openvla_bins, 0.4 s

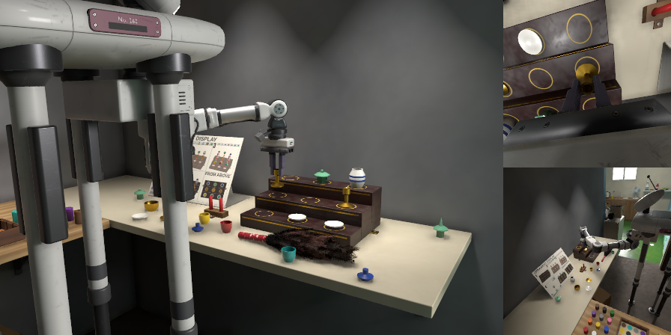R 91 16 1489, 2 98 19, -82 -10 56, 23. Base. Camera 485, -2 -98 -20

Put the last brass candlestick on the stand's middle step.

128 128 129 128 128 128 3 128 128 128
